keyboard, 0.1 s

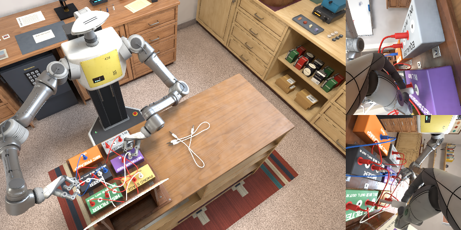R -402 1090 312, 80 59 -14, 17 0 99, 1, tips 18 39 122, 19 64 123, 7 49 68, -11 46 61. L -215 1209 540, -20 57 -80, 98 5 -21, 0, tips 18 -38 121, 19 -60 123, 7 -48 68, -11 -46 60. Base. Camera 1288, 1 83 55, 100 -2 0

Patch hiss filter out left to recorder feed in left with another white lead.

R> x1 L> f4 x1 thumb -1 -1 -1
